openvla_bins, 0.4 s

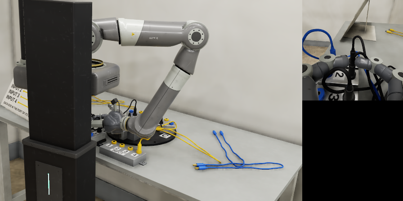R -257 78 1546, -84 -8 53, 54 -21 82, 9, tips 0 -18 158, 30 121 160, 0 14 159, -30 122 159. Base. Camera 636, 6 -95 -30

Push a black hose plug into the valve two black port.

128 128 128 128 128 128 48 128 128 128 128 128 128 128 132 128 128 129 126 128 128 128
